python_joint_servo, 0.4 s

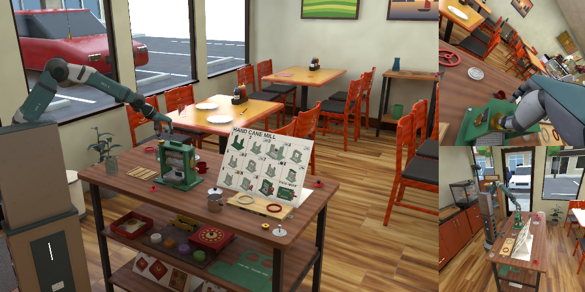R joints 100 29 95 15 0, -31 -634 230, -1 -7 -100, -17 -98 7, 22, tips 15 21 124, 15 73 125, 6 44 74. Torso joints 691. Base. Camera -1636 272 878, 74 -57 -36, -62 -79 -2
arm.servo_j([1.737, 0.514, 1.660, 0.254, 0.003])
arm.gripper.move(0.022)
arm.move_thumb(0.015, 0.021, 0.124)
arm.move_index(0.015, 0.073, 0.125)
arm.move_middle(0.006, 0.044, 0.074)
torso.move(0.691)
base.move(0.000, 0.000, 0.000)

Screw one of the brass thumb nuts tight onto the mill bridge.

arm.servo_j([1.737, 0.490, 1.695, 0.308, 0.004])
arm.gripper.move(0.024)
arm.move_thumb(0.015, 0.020, 0.125)
arm.move_middle(0.006, 0.044, 0.075)
